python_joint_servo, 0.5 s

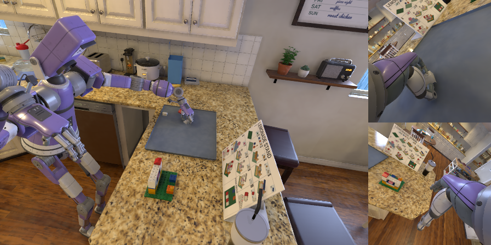R joints 104 71 -29 115 -93 113 -144, 381 -335 388, 0 0 -100, 100 0 0, 96, tips 15 -12 123, 21 106 124, 4 106 125, -13 107 122. L joints 77 53 -58 46 107 -53 -57, 596 432 4, 7 -4 -100, -85 53 -8, 19, tips 16 -23 106, 17 -70 108, 6 -43 71, -10 -41 66. Torso joints 484. Base. Camera 781 -641 782, -15 80 -58, 97 24 8
right.servo_j([1.814, 1.244, -0.512, 2.010, -1.628, 1.975, -2.506])
right.gripper.move(0.096)
right.move_thumb(0.015, -0.012, 0.123)
right.move_index(0.021, 0.106, 0.124)
right.move_middle(0.004, 0.106, 0.125)
right.move_ring(-0.013, 0.107, 0.122)
left.servo_j([1.350, 0.924, -1.016, 0.802, 1.865, -0.926, -0.994])
left.gripper.move(0.019)
left.move_thumb(0.016, -0.023, 0.106)
left.move_index(0.017, -0.070, 0.108)
left.move_middle(0.006, -0.043, 0.071)
left.move_ring(-0.010, -0.041, 0.066)
torso.move(0.484)
base.move(0.000, 0.000, 0.000)

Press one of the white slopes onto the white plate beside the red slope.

right.servo_j([1.821, 1.237, -0.514, 2.007, -1.631, 1.980, -2.505])
left.servo_j([1.350, 0.911, -1.018, 0.776, 1.866, -0.936, -1.007])
left.gripper.move(0.002)
left.move_thumb(0.017, -0.031, 0.104)
left.move_index(0.019, -0.058, 0.104)
left.move_middle(0.006, -0.043, 0.069)
left.move_ring(-0.010, -0.041, 0.063)
